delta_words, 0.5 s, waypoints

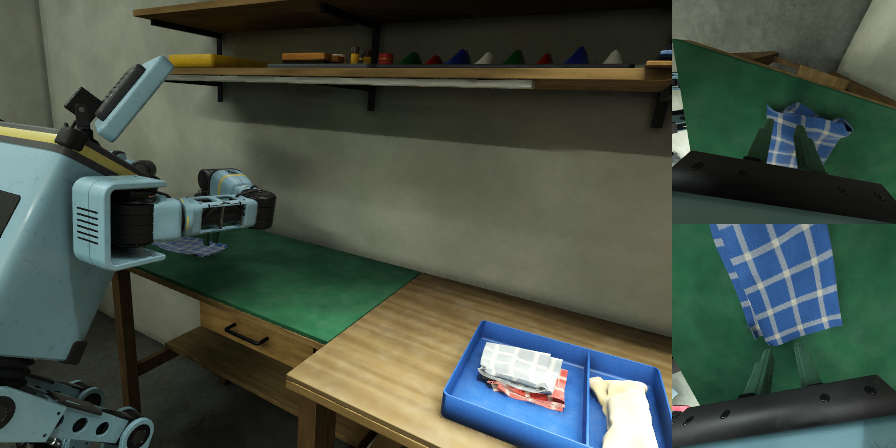R -396 460 1379, -5 100 1, 50 2 86, 29. L -636 460 1488, 12 99 -8, 49 1 87, 29. Base. Camera 513, 1 27 96, 100 -5 0

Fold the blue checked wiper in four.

R left 11 down 3 near 23 tipaway 1 tipright 2 L left 15 down 2 near 27 tipaway 6 tipleft 5 B500500500
